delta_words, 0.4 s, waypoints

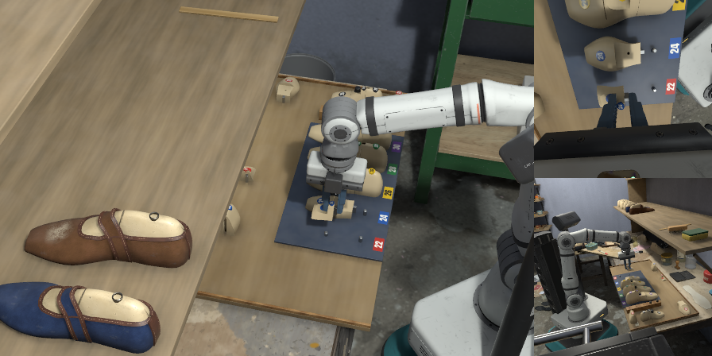R 140 1196 1147, 0 100 0, 97 0 -22, 17. Base. Camera 1293, 0 70 72, 100 0 0

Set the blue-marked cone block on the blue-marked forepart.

R right 50 down 15 away 48 cw 1 close 17
